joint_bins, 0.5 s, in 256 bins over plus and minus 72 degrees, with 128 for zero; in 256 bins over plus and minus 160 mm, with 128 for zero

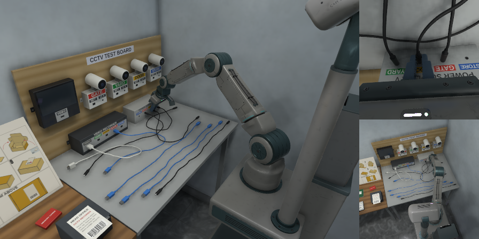R joints 20 49 9 77 3 27 -20, 766 -151 47, 49 1 -87, -3 100 0, 10. Torso joints 422. Base. Camera -84 785 717, 49 -71 -51, -81 -59 3

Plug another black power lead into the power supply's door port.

128 126 127 130 128 130 129 58 128 128 128 128
